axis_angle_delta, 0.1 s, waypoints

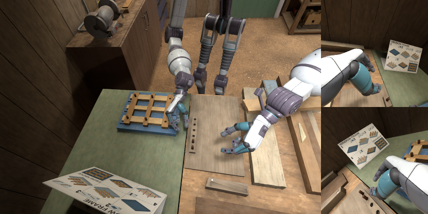R 746 123 100, 46 70 -54, 79 -60 -10, 11, tips 22 36 153, 23 81 155, 8 54 93. L 783 348 222, 28 -68 -67, -92 -39 2, 28, tips 22 -24 153, 22 -92 155, 9 -55 93. Camera 1134 376 892, -44 -42 -79, -55 82 -13

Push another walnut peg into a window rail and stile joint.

right position: -0.5 4.4 -1.7; rotation: -0.90 0.41 0.16 1.6; gripper: 1.1; thumb: 0.0 -0.1 0.0; index: 0.0 0.0 0.0; middle: 0.0 0.0 0.0
left position: -0.1 0.0 0.0; rotation: -0.01 0.87 0.50 0.5; gripper: 2.9; thumb: 0.0 0.0 0.0; index: 0.0 0.0 0.0; middle: 0.0 0.0 0.0
